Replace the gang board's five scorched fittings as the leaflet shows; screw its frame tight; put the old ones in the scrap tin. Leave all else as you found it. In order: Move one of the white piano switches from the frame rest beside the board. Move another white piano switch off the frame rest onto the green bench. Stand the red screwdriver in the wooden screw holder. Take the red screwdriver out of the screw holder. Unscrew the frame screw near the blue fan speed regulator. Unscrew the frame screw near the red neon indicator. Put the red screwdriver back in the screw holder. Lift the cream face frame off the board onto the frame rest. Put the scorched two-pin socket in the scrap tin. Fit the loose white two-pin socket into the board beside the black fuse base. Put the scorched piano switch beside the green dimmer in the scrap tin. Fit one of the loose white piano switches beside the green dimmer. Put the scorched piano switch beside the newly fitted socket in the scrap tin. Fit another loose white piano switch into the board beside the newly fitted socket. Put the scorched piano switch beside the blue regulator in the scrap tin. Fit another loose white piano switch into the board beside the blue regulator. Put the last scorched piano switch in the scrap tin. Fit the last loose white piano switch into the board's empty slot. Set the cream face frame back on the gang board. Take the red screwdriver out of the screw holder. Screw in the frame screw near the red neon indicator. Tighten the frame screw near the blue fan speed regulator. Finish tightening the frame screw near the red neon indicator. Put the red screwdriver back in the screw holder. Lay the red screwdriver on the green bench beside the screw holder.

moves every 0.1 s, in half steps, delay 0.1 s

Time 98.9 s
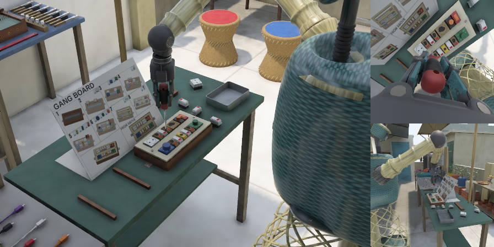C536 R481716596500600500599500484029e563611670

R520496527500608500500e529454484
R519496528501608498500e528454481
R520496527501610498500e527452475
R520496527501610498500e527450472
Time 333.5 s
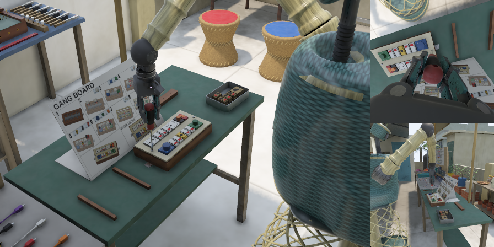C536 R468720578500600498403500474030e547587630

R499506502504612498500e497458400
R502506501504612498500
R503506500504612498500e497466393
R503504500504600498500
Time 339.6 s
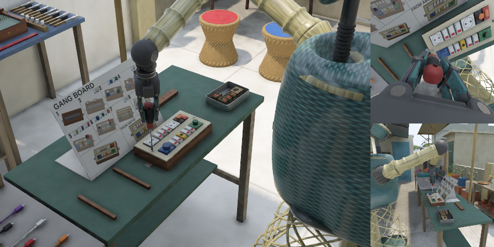C536 R468720579500600500600500508030e544624664

R501504498500606500500e502464480
R501504498500608500500
R500504497500608500500e501460471
R500504497500606500500
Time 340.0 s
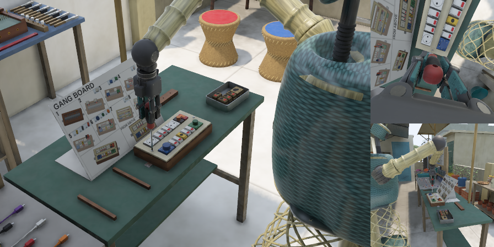C536 R469720579500600500575500434030e545616659

R500504497500606500500e503456465
R498504499500610500500e504456463
R498504499500612500500e503452458
R498504499502612501500e502448452
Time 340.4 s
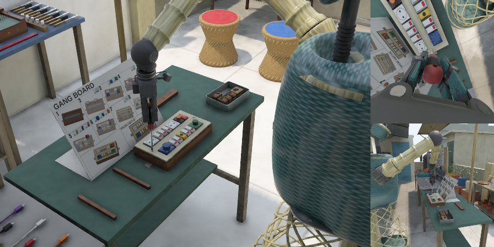C536 R469720579501600500504500400030e545607652

R500504497502612501500
R500504500502612501500e504446439
R500504500502612501500e503448436
R500504500503612500500
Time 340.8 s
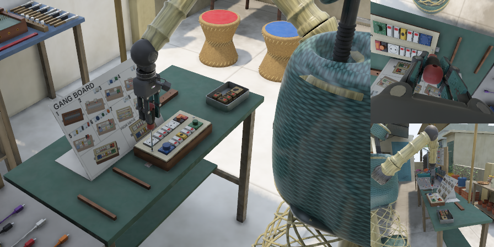C536 R469720578501600499428500430030e546596642

R498504499504612501500e502444418
R500504497504612501500
R500504500503610500500e501450408
R500504500503610500500e501456405
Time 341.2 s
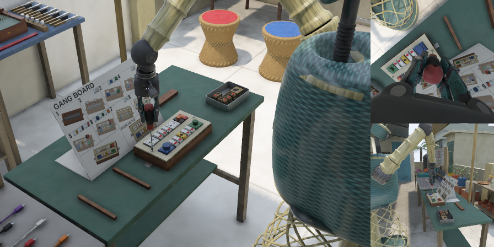C536 R468720578500600498400500507030e547585627

R500504500504612498500
R503504500504612498500e498466396
R503502500504598498500
R503492500504556498500
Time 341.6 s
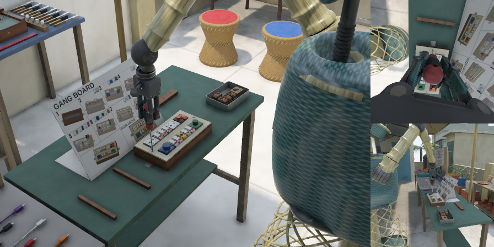C536 R468720578499600499437500578030e548576608

R503486500502506497500e507488463
R502486501501456498500
R500494500500422500500
R499500502500404500500e496524578
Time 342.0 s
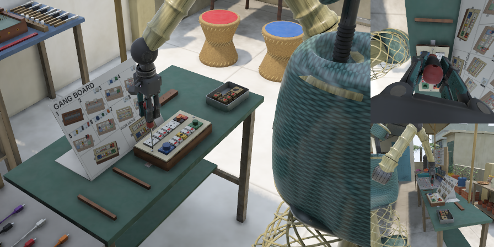C536 R468718578500600500431500573030e549574601

R500502500498394499500
R500500500498390499500e496538593
R501498498499390502500e497542591
R500498500499390502500
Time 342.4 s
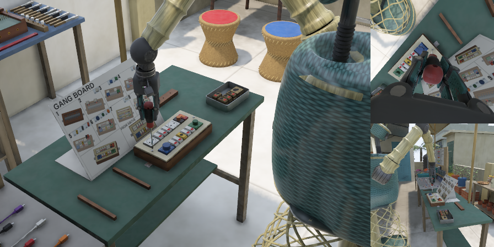C536 R468718578500600500400500502030e548580618

R502500501500390500500e495550580
R500500500500390500500
R500500500498390499500e494556571
R500500500498388499500e493556566
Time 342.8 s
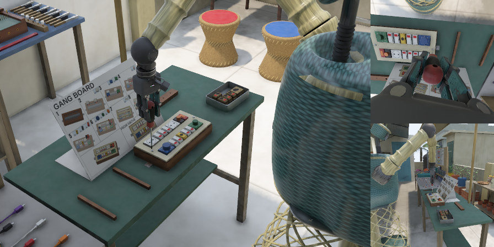C536 R468718579500600500432500427030e548590636

R500502500500388500500e493556559
R498500499500390500500
R498500499500390500500e494552547
R501500498500390500500e495554545
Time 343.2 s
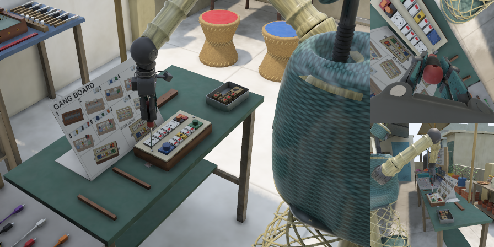C536 R468718579500600500509500400030e546602649

R500500500500388500500
R500500500500390500500e494546533
R500500497500394500500e496548537
R500500497500394500500
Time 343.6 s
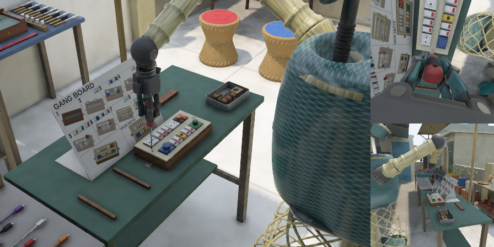C536 R468718578500600500579500439030e545613657

R500500500500394500500e497540525
R501500498500394500500
R502500497498394499500e497540522
R501500498500394500500e497542522
